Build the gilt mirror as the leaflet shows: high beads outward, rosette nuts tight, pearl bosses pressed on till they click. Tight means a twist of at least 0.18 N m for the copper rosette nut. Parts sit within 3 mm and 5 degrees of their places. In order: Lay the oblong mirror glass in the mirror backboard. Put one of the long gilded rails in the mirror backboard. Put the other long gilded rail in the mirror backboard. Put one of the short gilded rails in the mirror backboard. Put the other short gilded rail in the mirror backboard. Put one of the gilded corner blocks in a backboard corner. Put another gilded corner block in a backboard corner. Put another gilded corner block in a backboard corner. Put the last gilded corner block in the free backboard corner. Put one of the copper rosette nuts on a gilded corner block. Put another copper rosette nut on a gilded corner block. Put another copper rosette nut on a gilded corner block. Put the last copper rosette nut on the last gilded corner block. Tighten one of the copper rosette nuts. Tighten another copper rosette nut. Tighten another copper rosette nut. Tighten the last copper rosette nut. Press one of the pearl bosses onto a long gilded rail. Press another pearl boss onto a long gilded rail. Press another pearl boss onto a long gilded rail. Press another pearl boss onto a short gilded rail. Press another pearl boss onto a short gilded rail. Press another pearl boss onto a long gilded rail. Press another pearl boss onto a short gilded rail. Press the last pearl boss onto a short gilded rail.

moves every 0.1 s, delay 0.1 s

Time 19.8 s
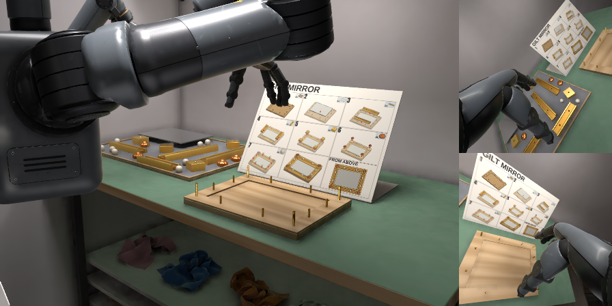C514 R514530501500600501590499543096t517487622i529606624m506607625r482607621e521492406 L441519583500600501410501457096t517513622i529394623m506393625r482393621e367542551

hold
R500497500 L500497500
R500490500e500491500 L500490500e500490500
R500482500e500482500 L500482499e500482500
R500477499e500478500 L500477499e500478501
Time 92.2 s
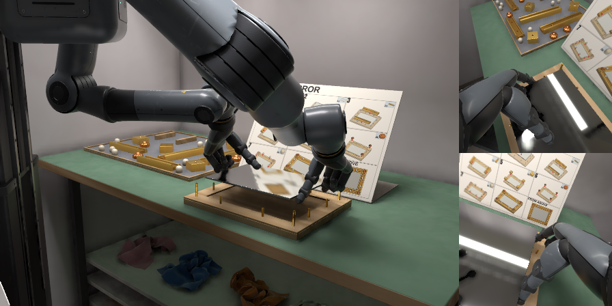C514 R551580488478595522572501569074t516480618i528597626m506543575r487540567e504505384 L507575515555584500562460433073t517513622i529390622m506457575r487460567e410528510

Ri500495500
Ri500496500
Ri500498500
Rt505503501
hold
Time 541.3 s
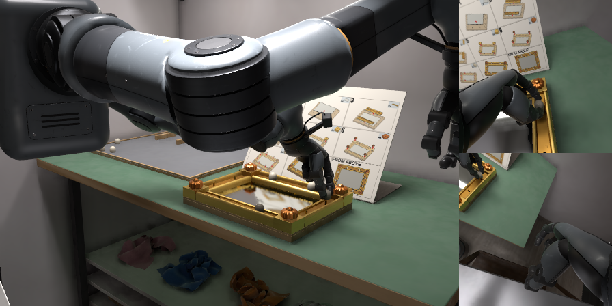C514 R573538399467591475572542555028t517516608i527577609m506544574r487540566e498510355 L554580492527594479457492410006t517470623i525440625m506455564r486457556e451541524

L500503500
L500502500
L500502500
L500503500
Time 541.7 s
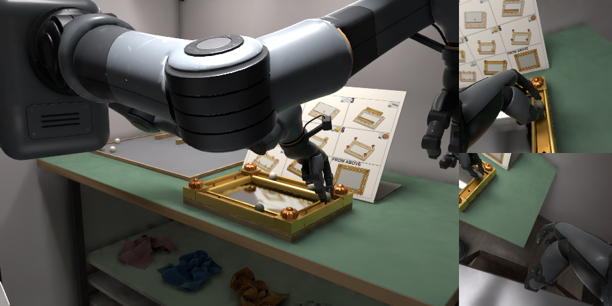C514 R573538399467591475572542555028t517516608i527577609m506544574r487540566e498510355 L554582492527594479457493410006t517470623i525440625m506455564r486457556e451541524

L500503500
L500503500
L500503500
L499503500
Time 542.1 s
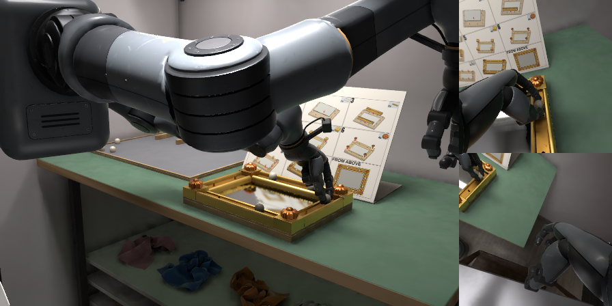C514 R573538399467591475572542555028t517516608i527577609m506544574r487540566e498510355 L554583492527594479457492410006t517470624i525440625m506455564r486457556e451542523

hold
hold
hold
L500503500t503485495i499514495
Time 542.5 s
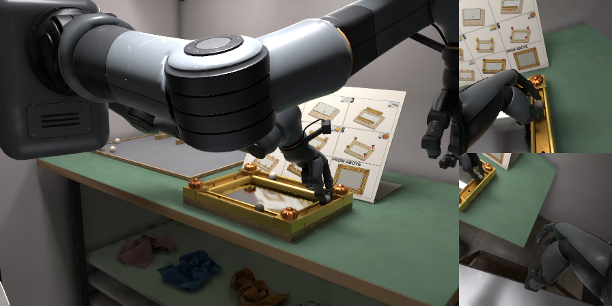C514 R573538399467591475572542555028t517516608i527577609m506544574r487540566e498510355 L554584492527594479457493410006t517470624i525440625m506455564r486457556e451542523

Lt503481494i498517493
L500504500t503480493i498519492
L500505501t503480493i498520492
L500506501t504479493
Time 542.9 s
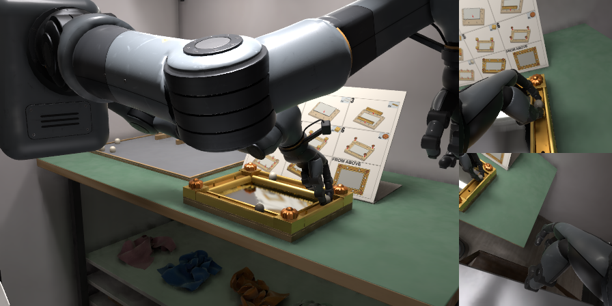C514 R573538399467591475572542555028t517516608i527577609m506544574r487540566e498510355 L554584492527594479457493410005t516469623i525440625m506455564r486457556e451542523

L500507501i498521491
hold
Lt504480493i498520492
hold
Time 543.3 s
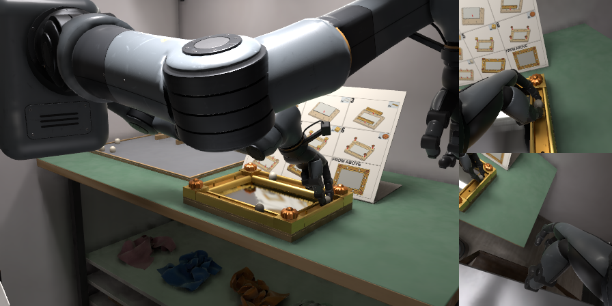C514 R572538399467591475572542555028t517516608i527577609m506544574r487540566e498510355 L554584492528594479457493410004t516469623i525440625m506455564r486457556e450542523

hold
L500504501t502490498i499510497
L500502501t500501500i500501500e502497501
Li500499500
L500501500t500501500i500499500
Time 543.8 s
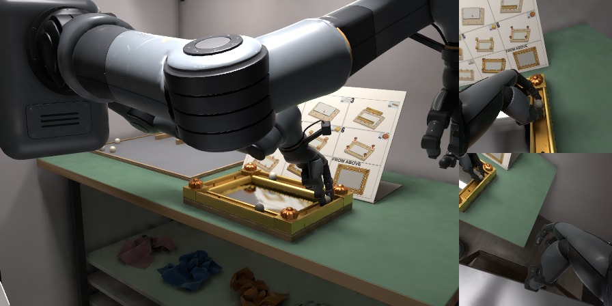C514 R573538399467591475572542555028t517516608i527577609m506544574r487540566e498510355 L554584492527594479457493410006t516470623i525439625m506455564r486457556e451542523

L499490500t500501500i500498500
L499478502500499500500t500502500i500497500
L497469510501498500500t501505500i501494499m500501504r500501504
L493469520501497501500i501494500m500500506r500502506
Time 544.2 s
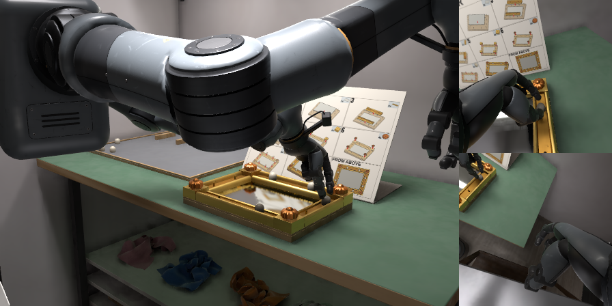C514 R573538399466591475572542555028t517516608i527577609m506544574r487540566e498510355 L554578493527594480458493410010t516472623i525437625m506456564r486457556e451540524

L487480533501494502500m500500506r500502507e492498522
L482493544501492502500m500500506r500501505e486502527
L479499548501492502500m500500505r500501504e481505527
L478500548501492502500e479506525
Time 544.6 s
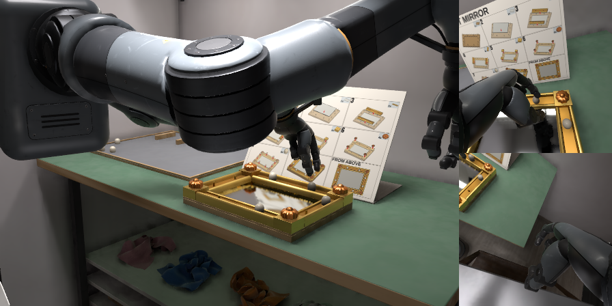C514 R573538399467591475572542555028t517516608i527577609m506544574r487540566e498510355 L546571512527595484468493406015t516476623i525431625m506456573r487460565e446540536

L476500547501491502500m500500502e479506523
L475500546502491502500r500500501e478505522
L474500545502492502500e477504521
L473501544501492503500e476503520
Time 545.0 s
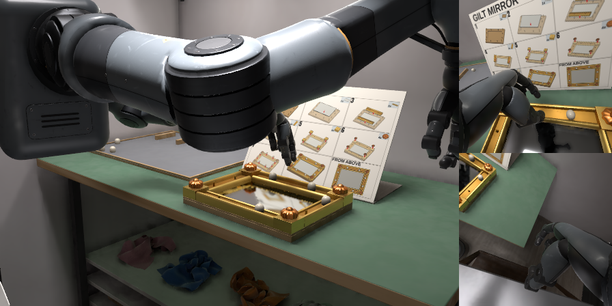C514 R573538399466591475572542555028t517516608i527577609m506544574r487540566e498510355 L537571530527596489479495402016t516476623i525431625m506456575r487460566e438542544

L471500544501492503500e476502519
L470500543501491502500e474502518
L469500542501491502500e473501517
L468500541501492503500e473500516
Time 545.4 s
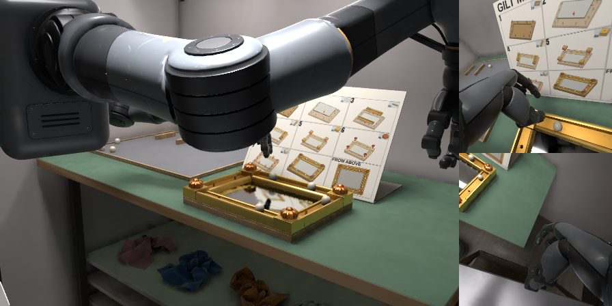C514 R573538399466591475572542555028t517516608i527577609m506544574r487540566e498510355 L524571549525597493492495400016t516476623i525431625m506456575r487460567e427544553

L467500540501492503500e472500514
L466501539501492503500e472500513
L465501539501492502500e471498512
L464500538501491502500e470497511
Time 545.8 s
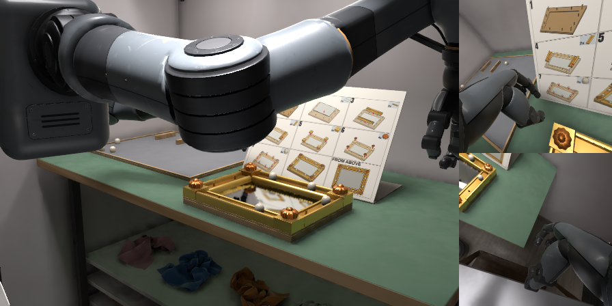C514 R573538399466591475572542555028t517516608i527577609m506544574r487540566e498510355 L509571567522598497505496400016t516476623i525431625m506456575r487460567e414544560

L463500536500491503500e471496509
L462500535500492503500e470496508
L461500535501492503500e469495507
L460500534501491503500e469494506
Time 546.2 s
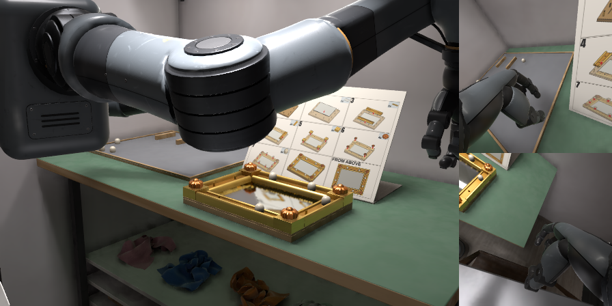C514 R573538399466591475572542555028t517516608i527577609m506544574r487540566e498510355 L492571584519598501518497402016t516476623i525431625m506456575r487460567e400542564

L459500532500491502500e469493505
L458500531500491502500e469492503
L457500531500491503500e470492501
L457500530500492503500e470490500
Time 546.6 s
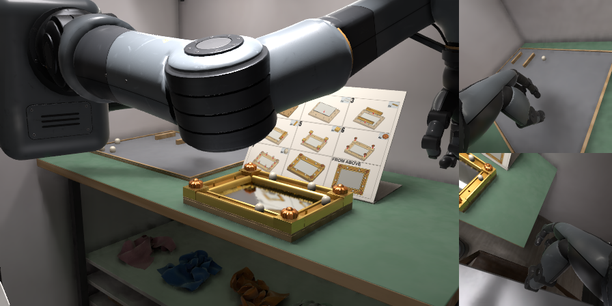C514 R573538399467591475572542555028t517516608i527577609m506544574r487540566e498510355 L473571598516599503531498405016t516476623i525431625m506456575r487460567e386539566

L456500528500492503500e469490499
L456500527500491503500e471490498
L455500525500491503500e472489497
L454500525500491503500e472488496
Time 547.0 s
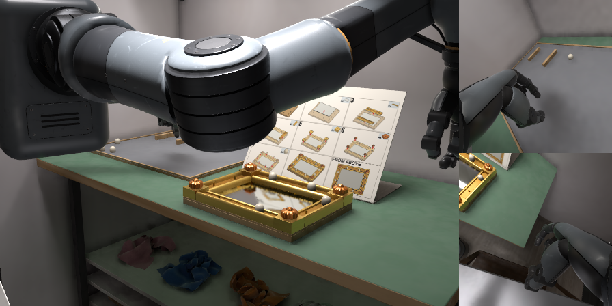C514 R573538399466591475572542555028t517516608i527577609m506544574r487540566e498510355 L454571611511599504543499410016t516476623i525431625m506456575r487460567e372535566

L453500523500491503500e473488494
L452500522500490503500e474489493
L451500521500490503500e475489492
L451500520499491503500
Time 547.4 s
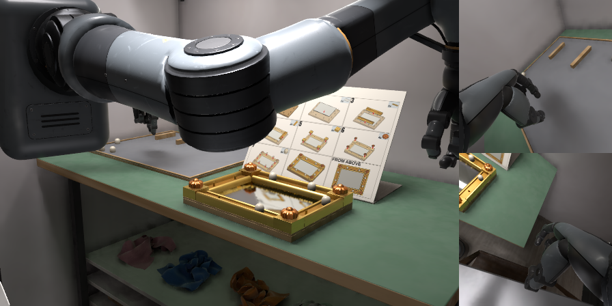C514 R573538399466591475572542555028t517516608i527577609m506544574r487540566e498510355 L432571621507600505556500417016t516476623i525431625m506456575r487460567e360530563

L451500518499491502500
L451500517499490502500
L450500515499490503500
L450502514499490503500e482493489
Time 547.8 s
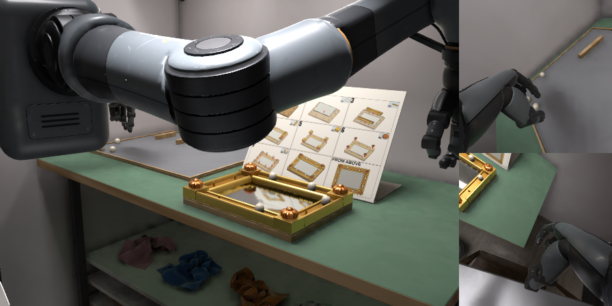C514 R573538399467591475572542555028t517516608i527577609m506544574r487540566e498510355 L411571629504600504567500426016t516476623i525431625m506456575r487460567e350527558

L452508512499491503500
L457515510500492503500
L471521506500494502500
L486522502
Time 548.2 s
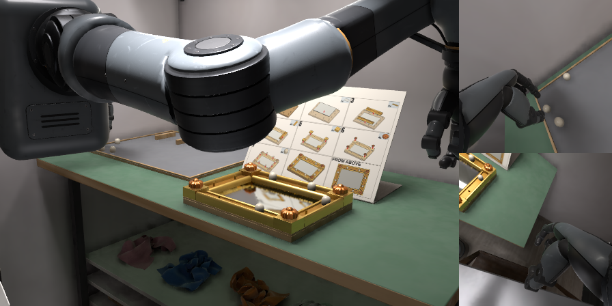C514 R573538399467591475572542555028t517516608i527577609m506544574r487540566e498510355 L391575634500600503576502435016t516476623i525431625m506456575r487460567e343525554

L496514500500499501500
hold
hold
hold
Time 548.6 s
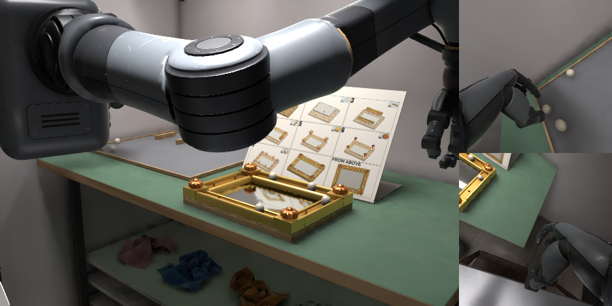C514 R573538399467591475572542555028t517516608i527577609m506544574r487540566e498510355 L389580634499600503577503436016t516476623i525431625m506456575r487460567e343527553

L500500500
hold
L500502500
L500506499
L500510499
L500513500
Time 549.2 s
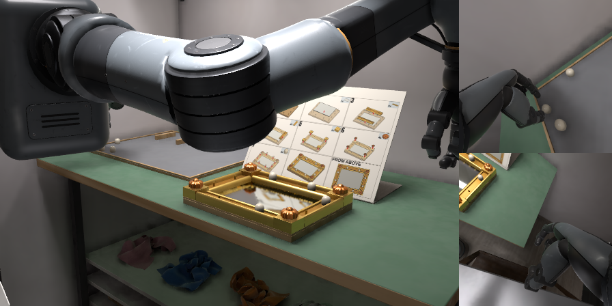C514 R573538399467591475572542555028t517516608i527577609m506544574r487540566e498510355 L389582634499600503577503436016t516476623i525431625m506456575r487460567e343528552

L500513500
L500512500e501501500
L500509500
L500505500
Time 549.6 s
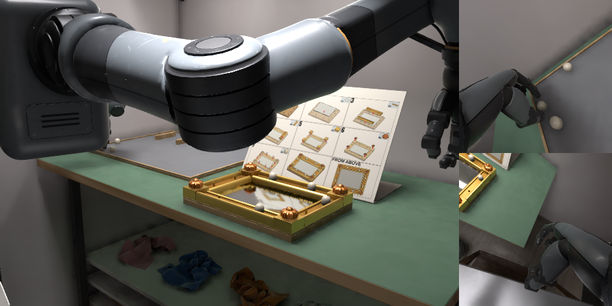C514 R573538399467591475572542555028t517516608i527577609m506544574r487540566e498510355 L389587634499600503577503436016t516476623i525431625m506456575r487460567e344529552

L500503500
hold
hold
hold
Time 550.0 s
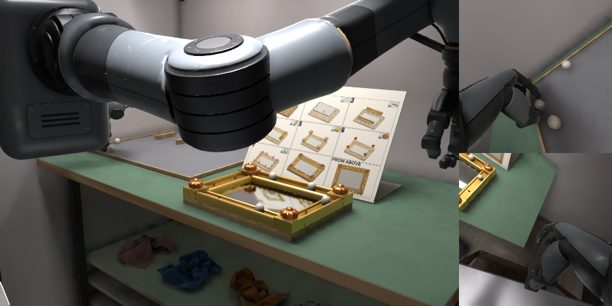C514 R573538399467591475572542555028t517516608i527577609m506544574r487540566e498510355 L389589634499600503577503436016t516476623i525431625m506456575r487460567e344530552

Lt500495500i499506500
Lt500490500i499510500
Lt501497500i500504499
Lt500501500i500502499
Lt501498500i500504499
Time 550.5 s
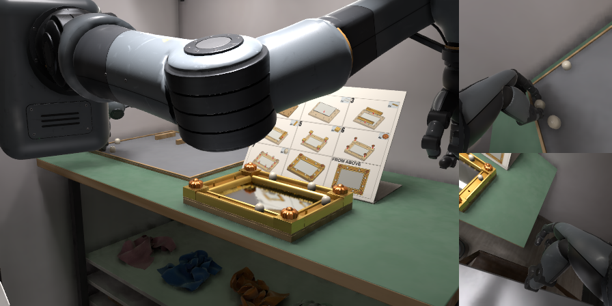C514 R573538399467591475572542555028t517516608i527577609m506544574r487540566e498510355 L389589634499600503577503436008t517471623i525437625m506456575r487460567e344530552

Lt500493498i499508498m500500498r500499498
Lt501490497i499511497m500500497r500500497
Lm500500497r500500497
Lt502491498m500500497r500500497
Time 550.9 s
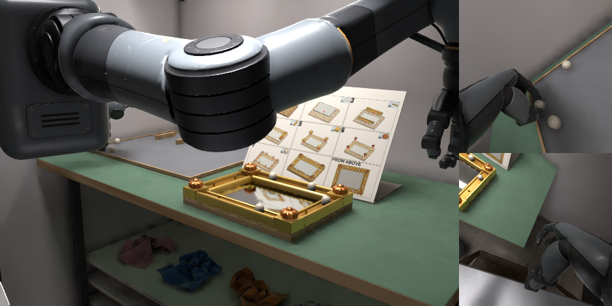C514 R573538399467591475572542555028t517516608i527577609m506544574r487540566e498510355 L389589634499600503577503436006t516470623i525440624m506456572r487460564e344530552

Lm500500497r500500497
Lm500500497r500500497
Lm500500497r500500497
L500493500
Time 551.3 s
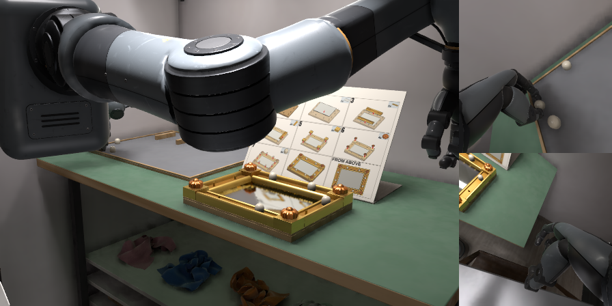C514 R573538399467591475572542555028t517516608i527577609m506544574r487540566e498510355 L389589634499600503577503436006t516470623i525440624m506456569r487460561e344530552

L500482500m500500497r500499497
L504470499500502500500
L511460496500503500500m500500497e497487504
L523463492500506500500t503490498m500499498r500499499e501488507
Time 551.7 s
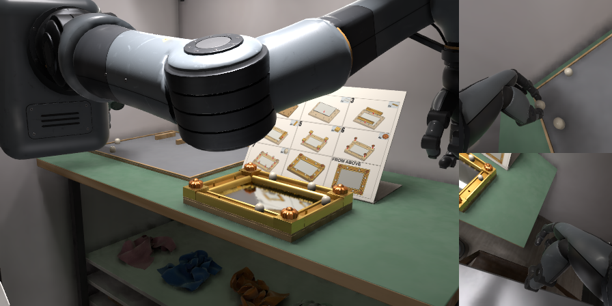C514 R573538399467591475572542555028t517516608i527577609m506544574r487540566e498510355 L390579634499600503576503435006t516470623i525440624m506456565r487459557e343528552

L538476487499510500500e508493510
L547487483499512500500e513497512
L549495481500513500500e514498512
L549499479500513500500
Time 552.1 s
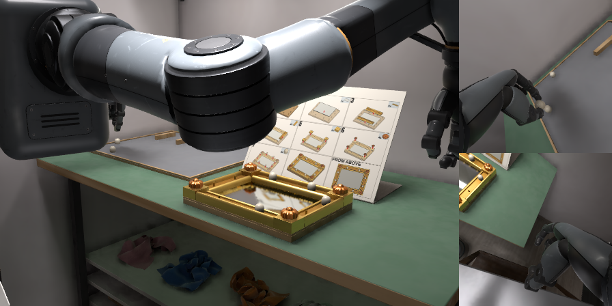C514 R573538399467591475572542555028t517516608i527577609m506544574r487540566e498510355 L407570627499600503565503424006t516470623i525440624m506455564r487458557e345524556

L548499477500512500500
L547499476500513499500
L546500474499513499500
L546500472499513500500
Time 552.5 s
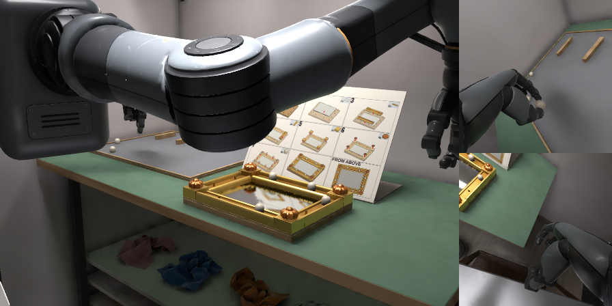C514 R573538399467591475572542555028t517516608i527577609m506544574r487540566e498510355 L428569617499600503549503413006t516470623i525440624m506455564r487458557e353525561

L545500472500513499500
L544500470500513499500e523508508
L543500469499513499500e525509507
L542500468499513499500e527510506
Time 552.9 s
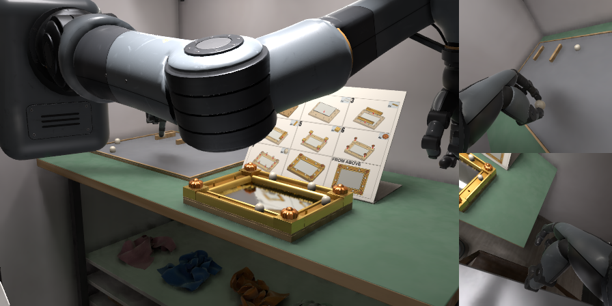C514 R573538399467591475572542555028t517516608i527577609m506544574r487540566e498510355 L448569604500600503531503405006t516470623i525440624m506455564r487458557e364529565

L541500466500513500500
L539499465500513500500
L538499464500512499500
L537500463499513499500
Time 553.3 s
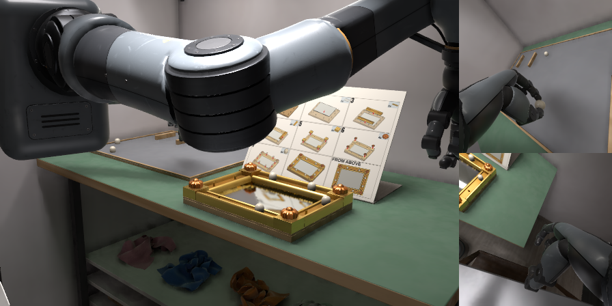C514 R573538399467591475572542555028t517516608i527577609m506544574r487540566e498510355 L466569588500600503512503401006t516470623i525440624m506455564r487458557e377534567

L536500461499513500500e531509499
L535500460500513500500e532506499
L534499460500513499500
L532500459499513499500
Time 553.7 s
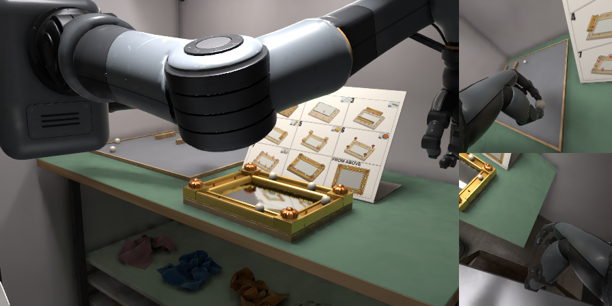C514 R573538399467591475572542555028t517516608i527577609m506544574r487540566e498510355 L482569571500600503492503400006t516470623i525440624m506455564r487458557e391538567

L531500458499513500500
L530500457500513500500
L529499455500514499500e531503492
L526504457499513499500e527502491
